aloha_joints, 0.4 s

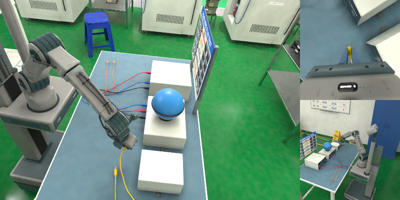R joints 32 36 7 90 13 55 -103, 578 -202 82, 9 23 -97, 94 -35 1, 12. Torso joints 443. Base. Camera 714 -714 904, -7 71 -71, 98 18 7
[0.559, 0.636, 0.124, 1.577, 0.220, 0.963, -1.802, 0.11, 0.443, 0.000, 0.000, 0.000]

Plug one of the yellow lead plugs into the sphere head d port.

[0.454, 0.543, 0.076, 1.742, 0.295, 0.797, -1.491, 0.00, 0.443, 0.000, 0.000, 0.000]
